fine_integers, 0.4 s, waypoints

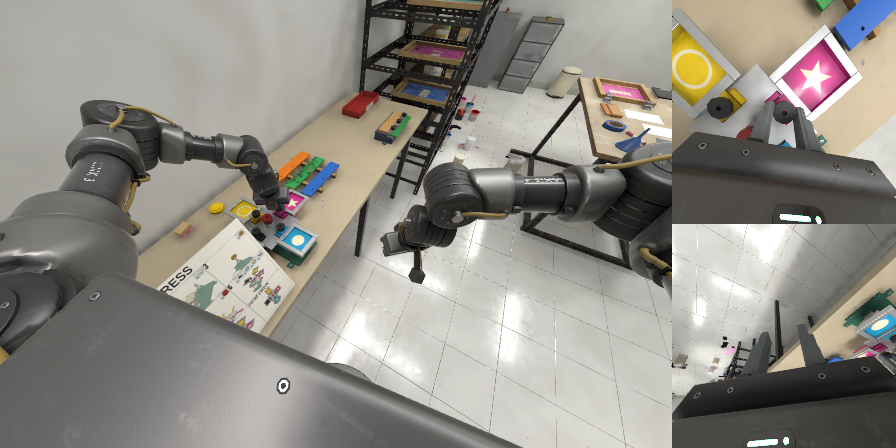R 482 -13 203, 29 17 -94, -54 84 -1, 38. L 579 421 117, 31 14 -94, 41 -91 0, 28. Base. Head 20 52. Camera 121 26 730, 58 21 -78, 34 -94 0
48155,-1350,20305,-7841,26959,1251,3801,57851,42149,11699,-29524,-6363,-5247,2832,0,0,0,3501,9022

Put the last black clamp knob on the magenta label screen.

48138,-1339,20315,-7843,26957,1248,3801,57796,42135,11089,-29540,-6316,-5243,45,0,0,0,3476,9022
